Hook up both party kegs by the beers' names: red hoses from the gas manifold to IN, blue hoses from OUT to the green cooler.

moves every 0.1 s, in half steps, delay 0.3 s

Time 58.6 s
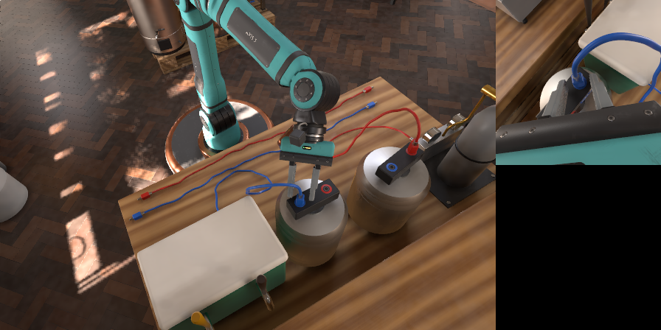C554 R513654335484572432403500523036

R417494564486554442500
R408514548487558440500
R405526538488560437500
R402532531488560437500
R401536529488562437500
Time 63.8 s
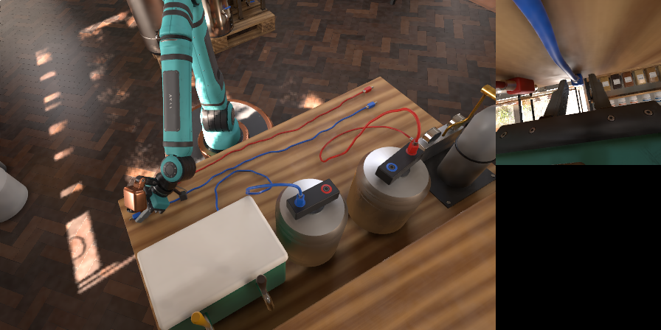C554 R385720360428559463545500411033

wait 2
R502478504502498499500
R504460505505494497500
R511448499509484491500
R519452493515474486500
R528462484518466482500
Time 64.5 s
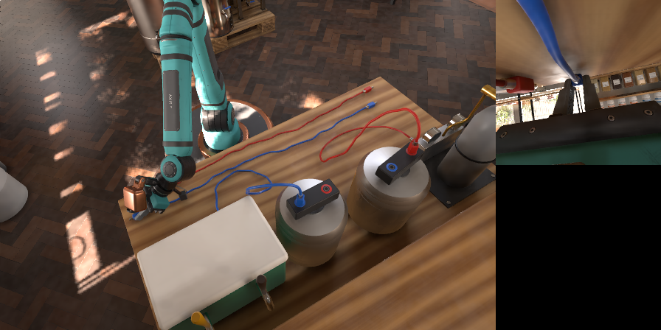C554 R386718360428559463546501411015

R534474479518462482500
R537482476516460482500
R539488475514458482500
R541488474514456482500
R541488474512454483500
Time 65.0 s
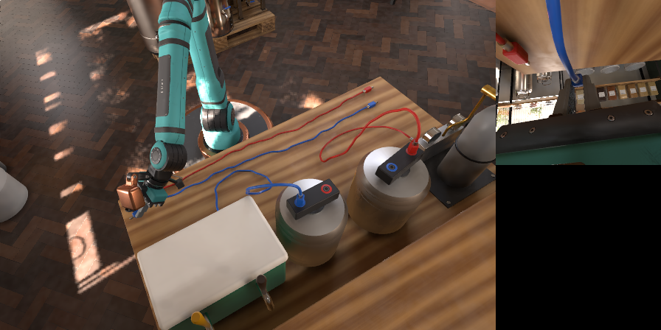C554 R390711358442570458562505422015

R541488474510454484500
R541486474509452487500
R543486473507452488500
R543486473506452488500
R543486475502452490500
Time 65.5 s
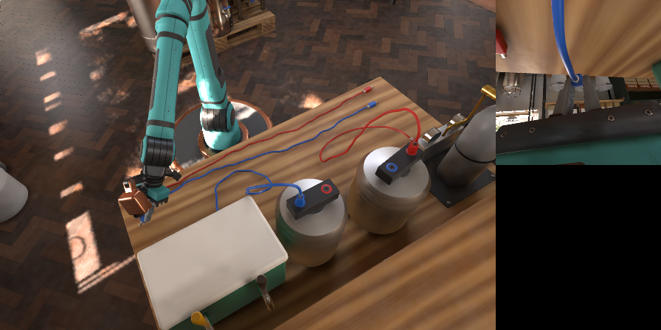C554 R399709352467580450585503448015

R543488475500452491500
R544492477497450493500
R546496476492450493500
R546500476488452494500
R545502479486454493500
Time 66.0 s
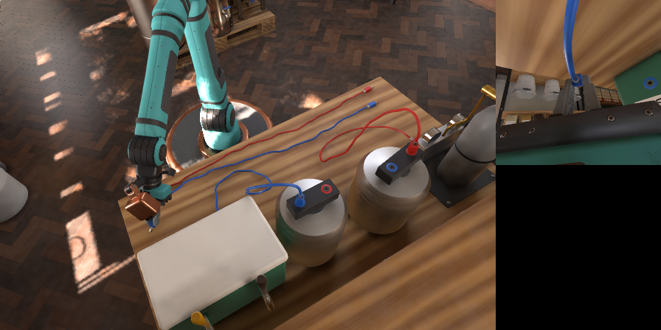C554 R408707346490583445598498479015

R545506479482454495500
R545508479480454494500
R547512478476456496500
R547512478474458497500
R544512477472460498500
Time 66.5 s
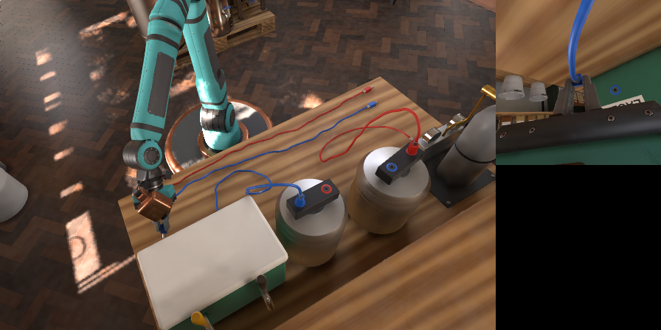C554 R417709341513577438599494512015

R543510475471464499500
R539508475473470499500
R535506477478476500500
R529502477482482500500
R522502481488488499500
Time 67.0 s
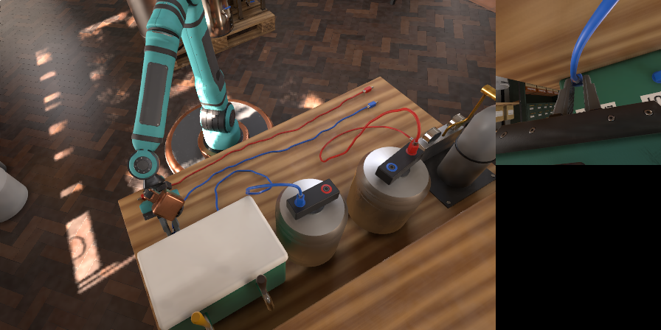C554 R425712337530566431593496537015

R514500487494492501500
hold
hold
hold
hold
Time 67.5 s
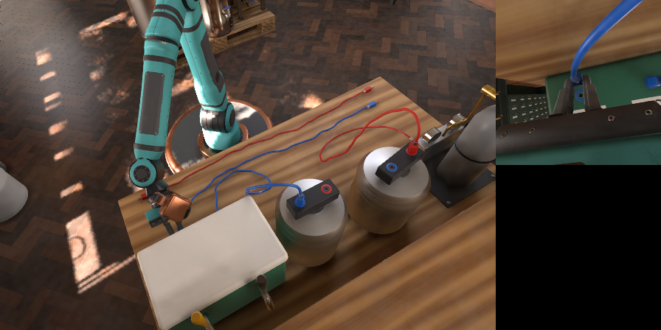C554 R430713332538559429588500547015

R501484493
R501470484499500498500
R504464476
R507466472
R509476473497500499500
R509486478
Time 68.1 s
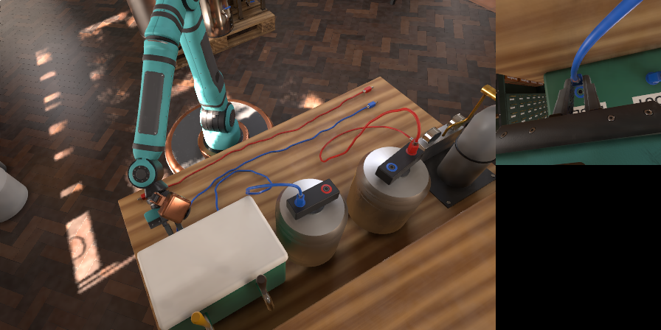C554 R430710330538559429588500547015

R511494481
R513496481
R515498480
R516500477
R518500472
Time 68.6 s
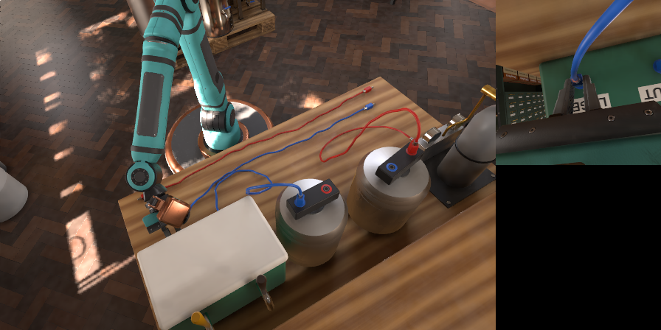C554 R432707325538558428588500547015

R519502471
R518502472
hold
hold
hold
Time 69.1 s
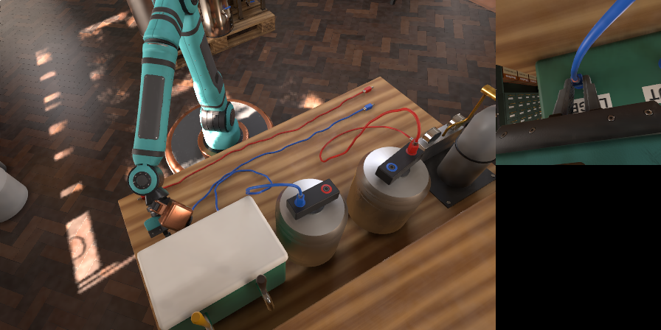C554 R433707323538559429588500547015

R509500487
R505500496
R501498502
R498498505
hold
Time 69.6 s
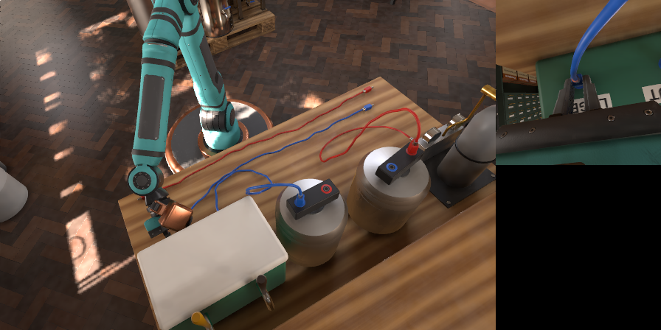C554 R433707323538559429588500547015

R501496506
hold
hold
R501496506500500500521
hold
hold
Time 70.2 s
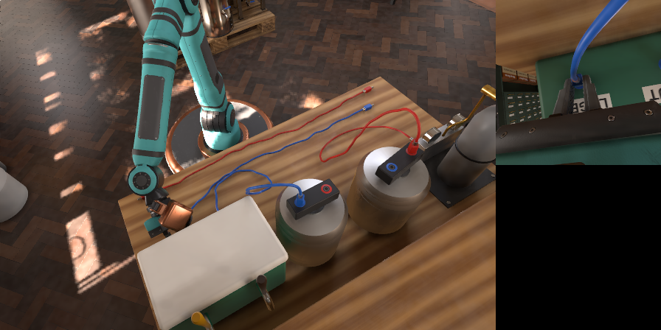C554 R433707323538558428588500547015

R499498503
R500496504
R495486518
R492472539501498502500
R495456569500494504500
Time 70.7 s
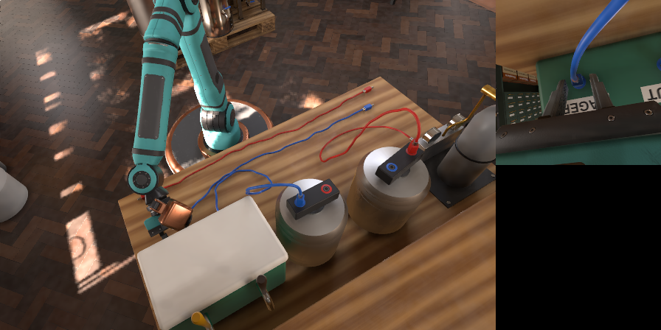C554 R433707323538559429588500547036

R504448598502490508500
R525446617502486510500
R542450626502484514500
R561460628503480516500
R573466625504478518500
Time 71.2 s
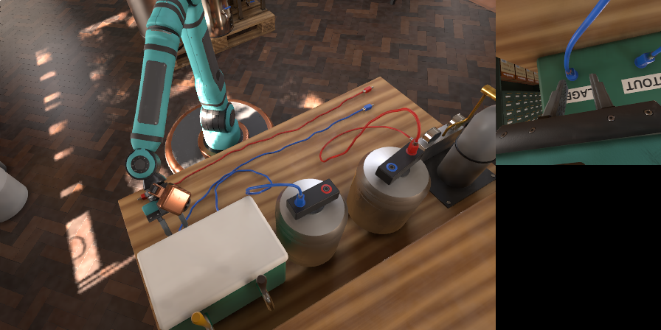C554 R433699337539560430586503551036

R581472623506474517500
R587476622506474517500
R592478620505472515500
R596482618504472514500
R599486615504472514500
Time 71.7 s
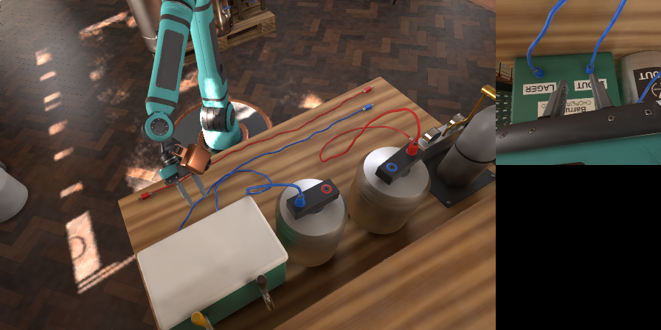C554 R447693362542567438576511564036

R601488614503470512500
R604492612502470510500
R605494609503470507500
R609498608503470507500
R611498607504468505500
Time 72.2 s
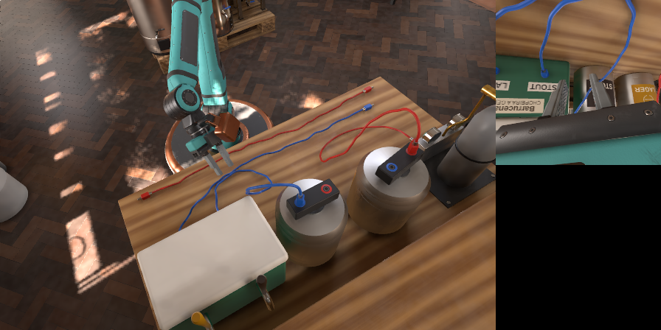C554 R467690385546572448561517578036

R613502603504468503500
R615504602503468501500
R618506599504468498500
R619506596504468498500
R621508595504468498500
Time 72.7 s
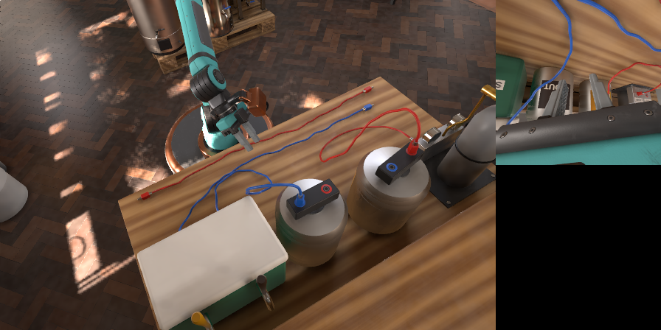C554 R490691407552575460543517589036

R622510595504468498500
R626510593505466496500
R627508590506466495500
R630508587507464497500
R631506584507464497500
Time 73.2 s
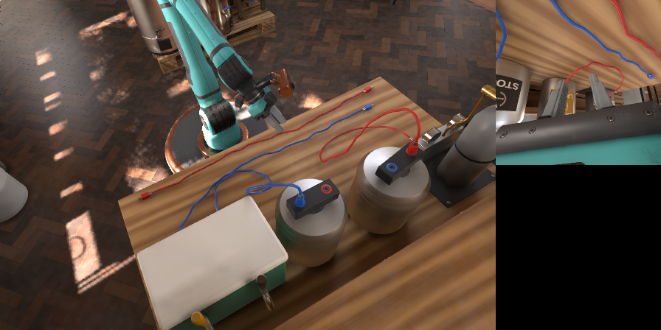C554 R511692424559576472525516595036

R634504580509462496500
R635502580511462495500
R637502574511462495500
R638502572513460494500
R640504566513460494500
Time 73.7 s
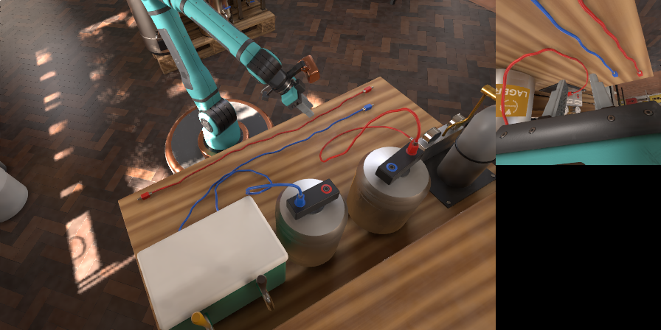C554 R537694441565576490501512599036

R641508564514462493500
R637518559514464491500
R629528552512468492500
R610538541509476491500
R589544529507484492500
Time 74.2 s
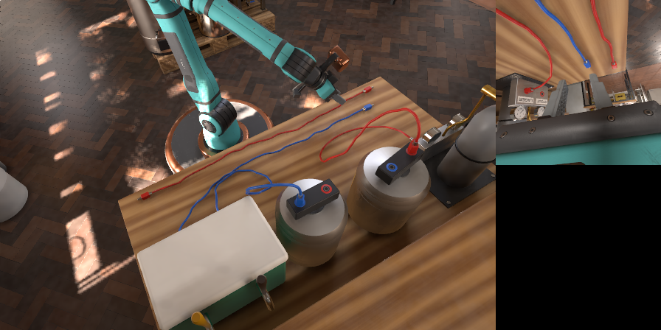C554 R567696456566573516473504596036

R561540517505490496500
R539532508
R521520503
hold
R503502501501500497500
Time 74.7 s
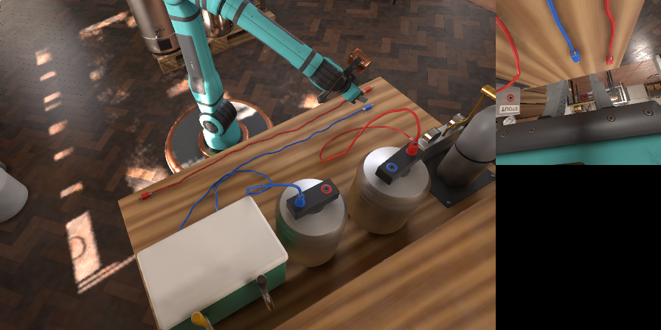C554 R584704462566570527462500592036

hold
hold
hold
hold
hold
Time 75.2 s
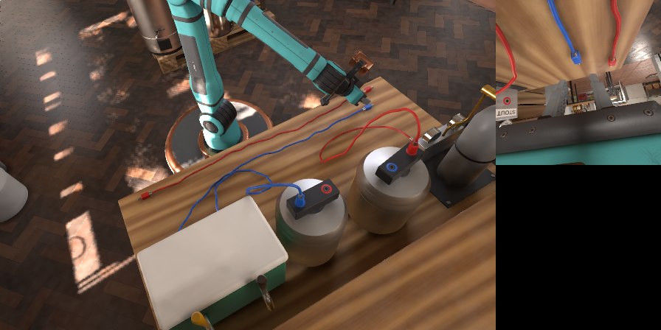C554 R586705462567569528461500592036

hold
R497496499
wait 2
R504510505500498500497
R512524507500496500500
R524542513500494500500
R529554515500494500500
R529556515500494500500
R524552513
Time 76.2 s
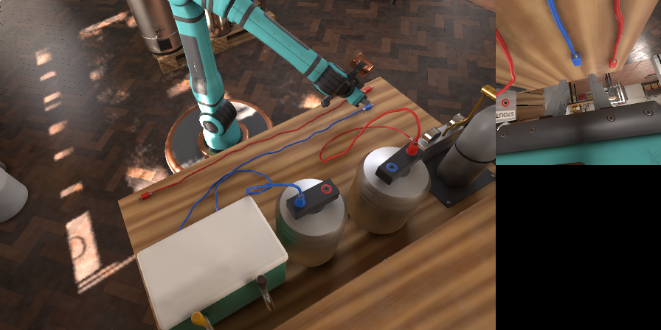C554 R588709463566569529460500592033

R518540509
R511528508
R504516505
hold
hold
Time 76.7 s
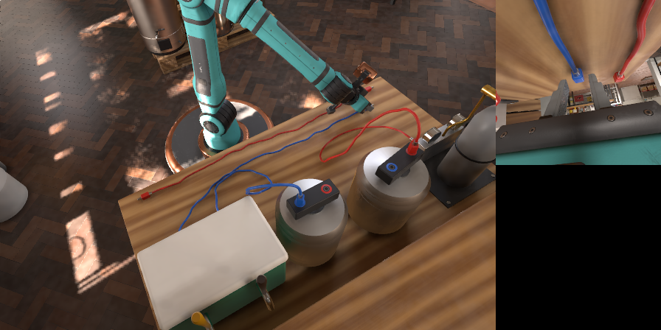C554 R593719465565569530458500591033

hold
R498496501500500500466
hold
hold
hold
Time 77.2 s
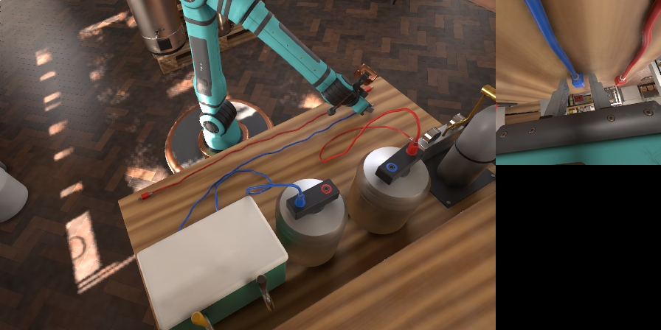C554 R593720465565569530458500591027

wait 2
R496478502
R494454501496498500500
R485422492487496502500
R477398480479492503500
R469392464469488504500
